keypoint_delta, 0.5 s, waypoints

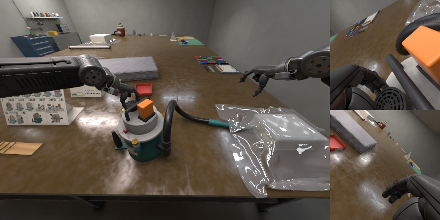R 344 220 408, -5 97 26, -19 -26 95, 72, tips 13 -3 104, 20 81 105, 5 81 105, -9 34 56, -18 33 50. L -147 294 386, 0 100 0, -59 0 -81, 49, tips 13 -9 105, 20 -71 106, 5 -71 105, -9 -36 47, -18 -35 43. Base. Head 0 40. Camera 573, 0 65 76, 100 0 0

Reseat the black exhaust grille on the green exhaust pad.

R500500500500501495499499504i500500500m500500500r500500499l500500499 L500515500508499513491499489t503458486i498523496m500522494r500500500l501501501 B500500500 E499500
